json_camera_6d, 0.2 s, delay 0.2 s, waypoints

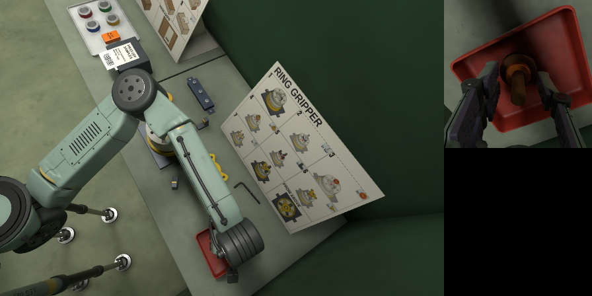R 6 258 663, -11 35 93, 99 0 12, 44. Base. Camera 760, 11 -35 -93
{"arm": {"position": [0.006, 0.258, 0.663], "rotation": [-0.042, -0.937, 0.347, 0.993, -0.001, 0.115], "gripper": 0.044}, "base": [0.000, 0.000, 0.000]}

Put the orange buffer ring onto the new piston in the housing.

{"arm": {"position": [0.005, 0.262, 0.672], "rotation": [-0.042, -0.937, 0.348, 0.994, -0.003, 0.113], "gripper": 0.044}, "base": [0.000, 0.000, -0.001]}
